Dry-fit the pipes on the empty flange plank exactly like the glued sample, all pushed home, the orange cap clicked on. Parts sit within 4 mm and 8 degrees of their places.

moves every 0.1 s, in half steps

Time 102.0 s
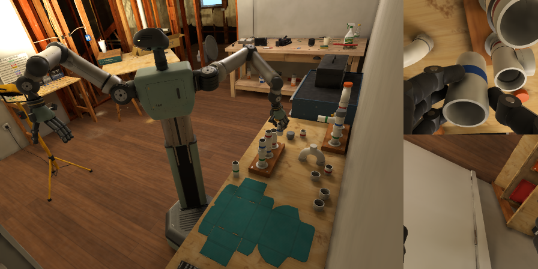C533 R318625461501599484600499498126t500425645i523574647m500574647r477574647e314556548 L593712575520597514429505570035t500524644i523485644m500471647r477480646e555605622

L476476605500456500500
L484514569500474500500
L493538533500490500500
L500532508
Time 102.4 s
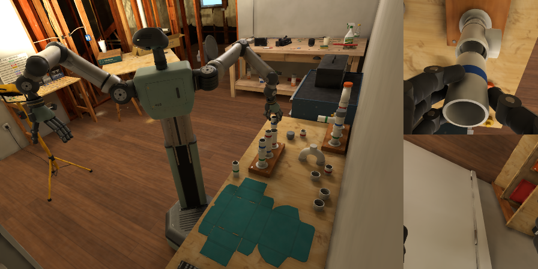C533 R318625461501599484600499497126t500425645i523574647m500574647r477574647e313556548 L589712590517597517416505553035t500524644i523485644m500471647r477480646e547602629

hold
L499502498
hold
hold
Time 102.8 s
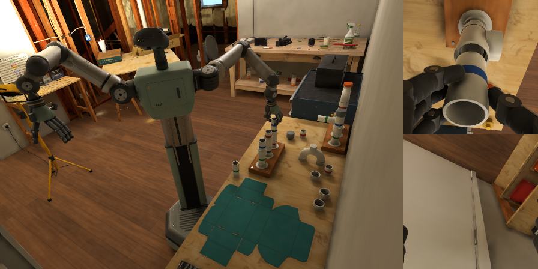C533 R319625461501599484600499498126t500425645i523574647m500574647r477574647e313556548 L590714590517597518416505553035t500524644i523485644m500471647r477480646e548602629

L498502499
L499506496499500502500
L498510494
L499510496
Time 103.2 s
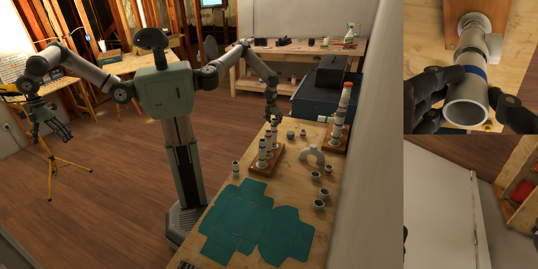C533 R318625461501599484600499498126t500425645i523574647m500574647r477574647e313556548 L589715590516597517416504553035t500524644i523485644m500471647r477480646e549603629

L498510499
L498510501
L499510502
L499510502
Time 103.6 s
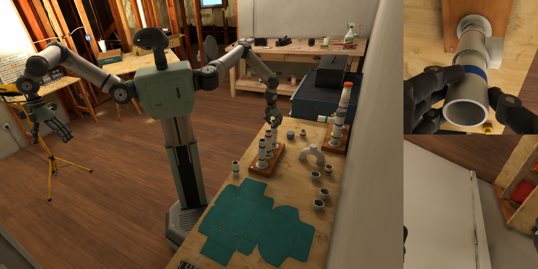C533 R318625461501599484600499498126t500425645i523574647m500574647r477574647e313556548 L589718589516597517416504553035t500524644i523485644m500471647r477480646e550604628

L500510500
L500510500
L498510501m500524492r500510497
L498510501
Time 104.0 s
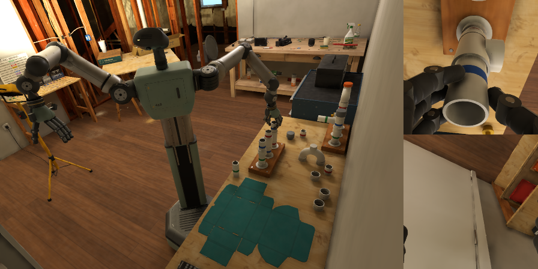C533 R318625461501599484600499498126t500425645i523574647m500574647r477574647e313556548 L589720589516597517416504553035t500524644i523485644m500471647r477480646e550605627

L498508501
hold
hold
hold
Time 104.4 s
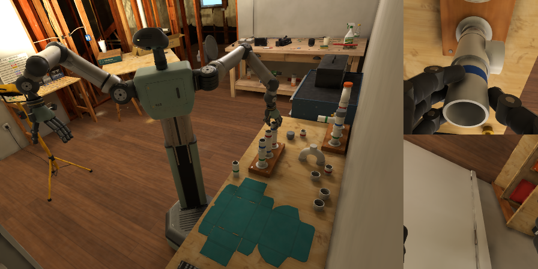C533 R318625461501599484600499498126t500425645i523574647m500574647r477574647e313556548 L589721589516597517416504553035t500524644i523485644m500471647r477480646e551606627

L500500500
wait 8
Lt500488497i500502500m500514497r500505499
Lt500499500i500501500m500501500r500501500
Lt500501500i500499500m500499500r500499500
hold
Lt500500499i500498500m500499500r500499500
Lt500501500i500498500r500499500
Lt500504500i500494500m500496500r500495500
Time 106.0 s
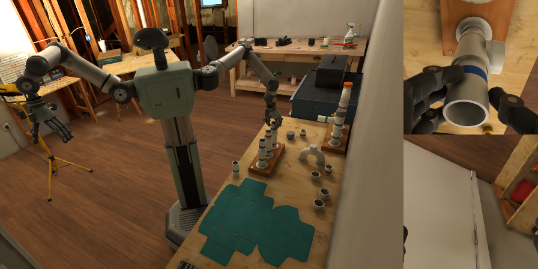C533 R318625461501599484600499498126t500425645i523574647m500574647r477574647e313556548 L589721589516597517416504553040t500526644i523484644m500469647r477478646e551606627

Lt500508500i500485501m500494499r500490500
Li500486502m500496500r500490501
Lt500504501m500499500r500494501
Lm500502500r500498500
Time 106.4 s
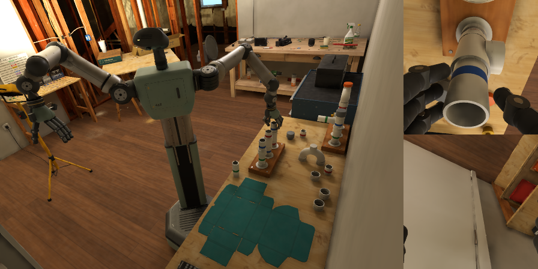C533 R318625461501599484600499498126t500425645i523574647m500574647r477574647e313556548 L589722589516597517416504553051t500533644i523470646m500464647r477469647e551606627

Lm500503500
L501486502t500504501i500495501m500498500r500496500
L500464500500502500500t500506500i500494500r500494500
L500436492499506498500t500503500i500497500m500498500r500497500
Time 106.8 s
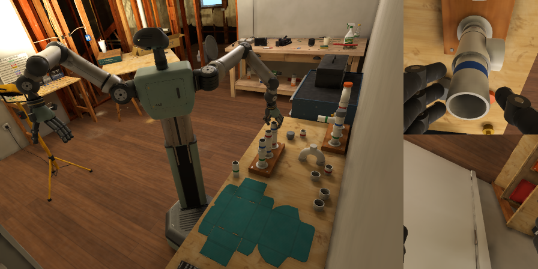C533 R318625461501599484600499498126t500425645i523574647m500574647r477574647e313556548 L589718589516597517416504554053t500535645i523466647m500464647r477466647e550604628

L502410472501510498500t500505500i500495500m500496500r500495500
L510416441503522495500t500507500i500493500m500494500r500493500e513448471
L518462403502540493500t500508500i500492500m500493500r500493500e544470444
L522510379504548493500r500495500e568506426
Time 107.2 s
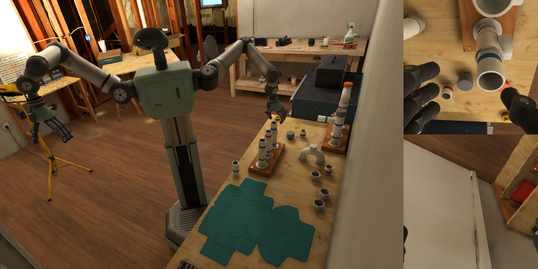C533 R318625461501599484600499497126t500425645i523574647m500574647r477574647e313556548 L591703580521597515424506564062t500540645i523461647m500460647r477461647e552595622

L524540374504546491500e577534413
L526554380504542491500i500499500m500499500e571544413
L524556381502540491500e563548409
L522554379502540491500e555550403
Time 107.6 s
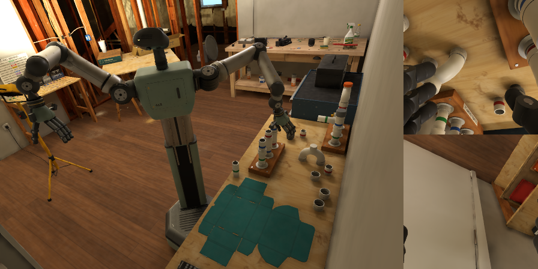C533 R319625460501599484600499498126t500425645i523574647m500574647r477574647e313555548 L598714550532594509453508588070t500545645i523457647m500457647r477458647e568603604

L520552382502540491500e545548404
L519552384502540491500e534546409
L520552382502540491500
L523552383502540491500
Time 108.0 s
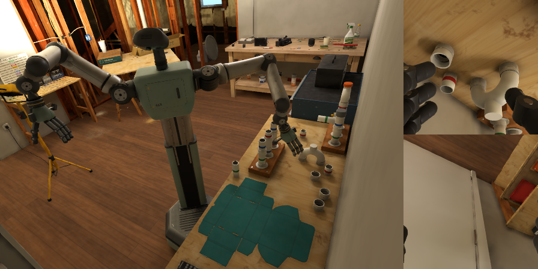C533 R318625461501599484600499498126t500425645i523574647m500574647r477574647e313556548 L603726523539592500482508598070t500545645i523457647m500457647r477458647e577614582

L523552385502540491500
L521554386502540491500
L521552386502540493500
L522552381502542493500
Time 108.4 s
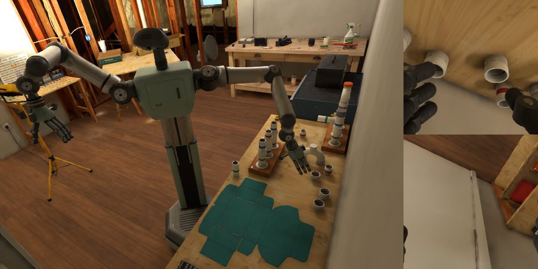C533 R318625461501599484600499498126t500425645i523574647m500574647r477574647e313556548 L609738498543590490512505599070t500545645i523457647m500457647r477458647e578625563

L522552381502540491500
L521550386502540491500e479550410
L522548390500538492500e472546410
L520540403500534492500
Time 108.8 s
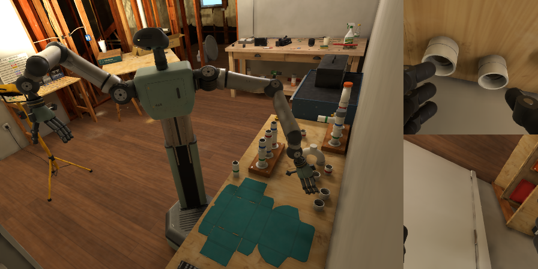C533 R318625461501599484600499498126t500425645i523574647m500574647r477574647e313556548 L614748475543588481538502593070t500545645i523457647m500457647r477458647e574636543

L515530429500526494500
L510518455499516496500
L504506484
L500498500500502500500
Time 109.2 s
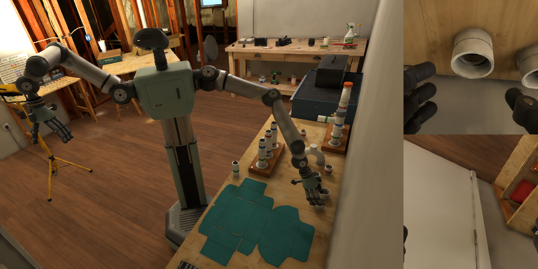C533 R318625460501599484600499498126t500425645i523574647m500574647r477574647e313556549 L617754460543587474552500585070t500545645i523457647m500457647r477458647e570642534

hold
hold
L499524502
L498550501t500498500i500502500m500501500r500502500
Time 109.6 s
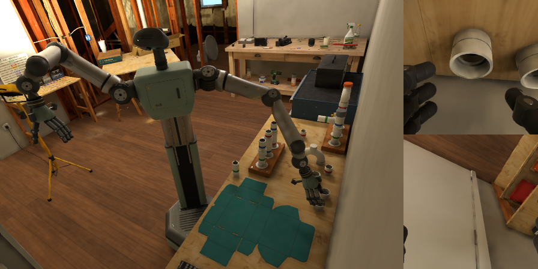C533 R318625461501599484600499498126t500425645i523574647m500574647r477574647e313556548 L617756461542587474553500585070t500545645i523457647m500457647r477458647e569643533

L496560501i500501500r500501500
L499552502t500493500i500504500m500504500r500504500
L499532502t500498500i500503500m500503500r500503500
L499508502t500495500i500506500m500505500r500506500
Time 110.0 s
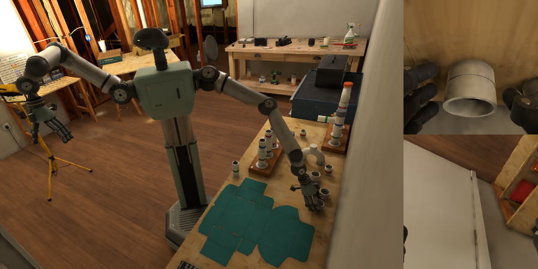C533 R318625460501599484600499498126t500425645i523574647m500574647r477574647e313556548 L617767460542587474553500585064t500541645i523460647m500459647r477460647e564651529

Lt500494500i500508500m500507500r500508500
Lt500490500i500510500m500510500r500510500
Lt500488500i500511500m500512500r500511500
Lt500488500i500511500m500512500r500511500
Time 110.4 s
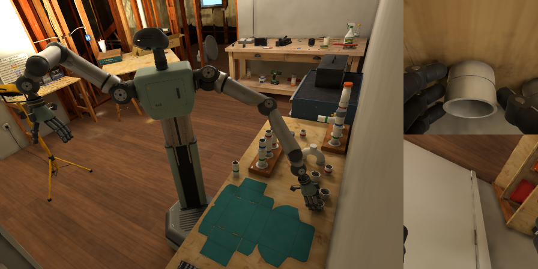C533 R318625461501599484600499498126t500425645i523574647m500574647r477574647e313556548 L617767461542587474553500585048t500534645i523469647m500468647r477470647e564652529

Lt500494498i500502499m500503499r500502499
Lt500485495i500504498m500509497r500504498
Lt500476491i500507497m500514496r500509497
Li500508498m500516496r500511497
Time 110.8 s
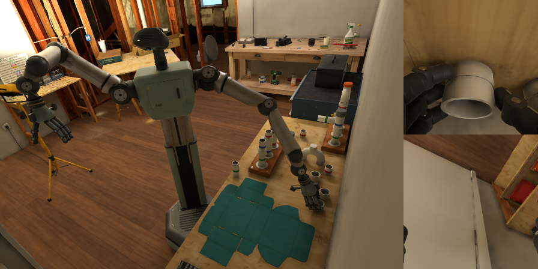C533 R318625461501599484600499498126t500425645i523574647m500574647r477574647e313556548 L617767460542587474553500585046t500530644i523476645m500467647r477472646e564651529

Lt500476492i500509498m500521495r500514497
hold
hold
L498474507
